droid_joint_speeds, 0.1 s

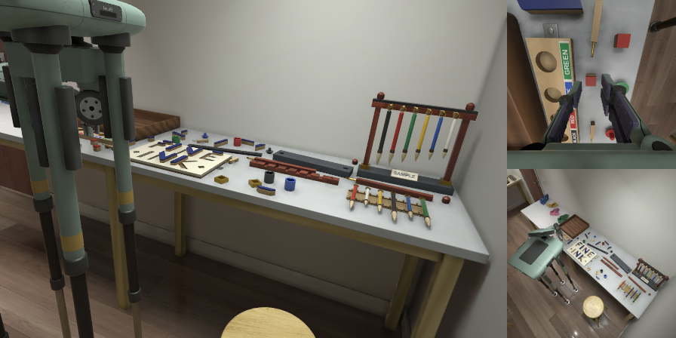R joints -105 97 80 133 78 92 76, 501 209 862, 0 0 -100, -97 25 0, 33. Torso joints 617. Base. Camera -710 -598 1243, 93 8 -36, 12 -99 8

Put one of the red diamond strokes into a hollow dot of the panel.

[-0.01, -0.09, 0.20, 0.04, 0.20, -0.08, 0.01, 0.73, 0.000, 0.000, 0.000, 0.00]
